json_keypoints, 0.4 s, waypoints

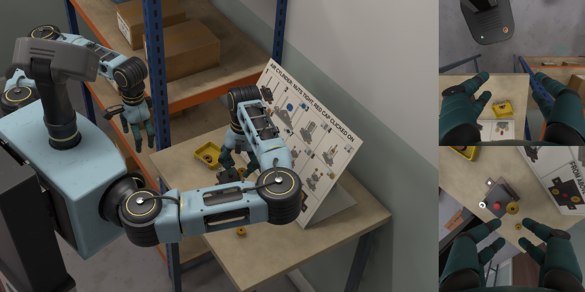R 441 -155 165, -7 -4 -100, 54 -84 0, 32, tips 18 -24 130, 19 24 131, -19 19 129, -19 -19 129. L 329 135 159, 0 0 -100, 26 96 0, 72, tips 19 44 131, 19 -44 131, -19 -44 131, -19 44 131. Base. Camera -340 -859 1255, 51 51 -69, 71 -70 1
{"right": {"points": [449.1, -149.5, 284.9, 426.8, -133.1, 165.2, 455.0, -176.6, 165.3], "thumb": [18.1, -24.1, 130.4], "index": [18.6, 24.0, 130.5], "middle": [-18.6, 19.0, 129.4], "ring": [-18.6, -19.4, 129.3]}, "left": {"points": [329.3, 134.7, 278.7, 341.0, 179.1, 158.7, 316.9, 90.3, 158.7], "thumb": [18.6, 43.9, 130.6], "index": [18.6, -44.2, 131.2], "middle": [-18.6, -44.1, 131.0], "ring": [-18.6, 44.1, 131.4]}, "base": [0.0, 0.0, 0.000]}

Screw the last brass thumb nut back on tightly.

{"right": {"points": [416.7, -190.0, 260.5, 390.0, -199.3, 140.9, 443.4, -200.0, 140.9], "thumb": [18.1, -25.3, 130.5], "index": [18.6, 24.7, 130.4], "middle": [-18.6, 24.6, 131.2], "ring": [-18.6, -25.4, 131.3]}, "left": {"points": [329.2, 134.5, 279.0, 341.0, 178.9, 159.0, 316.9, 90.4, 158.9], "thumb": [18.6, 43.8, 130.6], "index": [18.6, -44.6, 131.2], "middle": [-18.6, -43.9, 131.1], "ring": [-18.6, 45.2, 131.3]}, "base": [0.0, 0.2, 0.000]}
